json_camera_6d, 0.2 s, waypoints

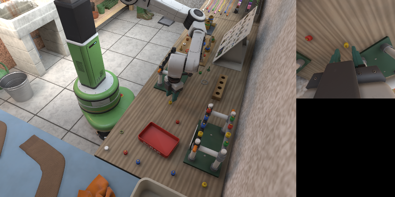R 126 -11 1066, -1 68 74, -56 -61 55, 39. Base. Camera 837, 1 -68 -74
{"arm": {"position": [0.126, -0.011, 1.066], "rotation": [-0.826, 0.409, -0.388, -0.564, -0.613, 0.553], "gripper": 0.039}, "base": [0.000, 0.000, 0.000]}

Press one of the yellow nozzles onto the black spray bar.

{"arm": {"position": [0.127, -0.011, 1.066], "rotation": [-0.825, 0.410, -0.389, -0.565, -0.612, 0.553], "gripper": 0.039}, "base": [0.000, 0.000, 0.000]}
